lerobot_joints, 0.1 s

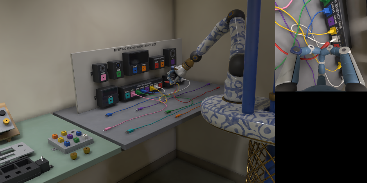R joints 63 43 49 118 -60 -2 72, 595 -97 101, 66 24 -71, 61 -72 33, 0, tips 0 -9 133, 5 3 130, -8 6 134. Torso joints 513. Base. Camera -556 1262 526, 71 -65 -26, -69 -73 -5
{"j1.pos": 62.8, "j2.pos": 42.9, "j3.pos": 49.2, "j4.pos": 118.4, "j5.pos": -60.2, "j6.pos": -2.4, "j7.pos": 71.9, "grip.pos": 0, "thumb_x.pos": 0.0, "thumb_y.pos": -9.2, "thumb_z.pos": 133.3, "index_x.pos": 4.7, "index_y.pos": 2.7, "index_z.pos": 129.8, "middle_x.pos": -7.6, "middle_y.pos": 6.2, "middle_z.pos": 133.9, "t1.pos": 512.8, "forward.pos": 0.0, "left.pos": 0.0, "turn_left.pos": 0.0}

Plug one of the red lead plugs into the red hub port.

{"j1.pos": 45.8, "j2.pos": 39.1, "j3.pos": 28.6, "j4.pos": 114.6, "j5.pos": -46.9, "j6.pos": -11.3, "j7.pos": 73.2, "grip.pos": 1, "thumb_x.pos": 0.0, "thumb_y.pos": 4.1, "thumb_z.pos": 122.6, "index_x.pos": -9.1, "index_y.pos": -5.2, "index_z.pos": 118.7, "middle_x.pos": 9.8, "middle_y.pos": -5.3, "middle_z.pos": 117.2, "t1.pos": 512.7, "forward.pos": 0.1, "left.pos": 0.0, "turn_left.pos": 0.0}
